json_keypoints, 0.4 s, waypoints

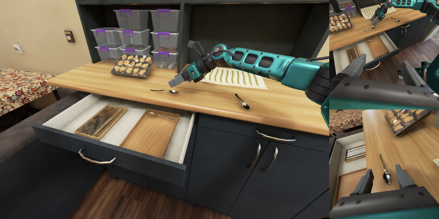R 629 -347 987, 63 49 -60, 61 -79 0, 60. L 382 95 1194, 22 -75 -63, -97 -17 -14, 94. Camera 119 -40 1242, 74 -37 -57, -45 -89 0
{"right": {"points": [553.6, -406.3, 1058.7, 604.9, -315.6, 986.9, 654.0, -379.2, 986.7]}, "left": {"points": [355.5, 184.9, 1269.3, 326.7, 85.6, 1185.9, 437.8, 105.1, 1202.2]}}

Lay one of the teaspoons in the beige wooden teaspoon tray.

{"right": {"points": [604.7, -374.3, 1016.9, 659.4, -288.0, 945.0, 701.8, -342.8, 944.9]}, "left": {"points": [355.8, 185.0, 1269.2, 327.0, 85.6, 1185.8, 438.1, 105.2, 1202.0]}}
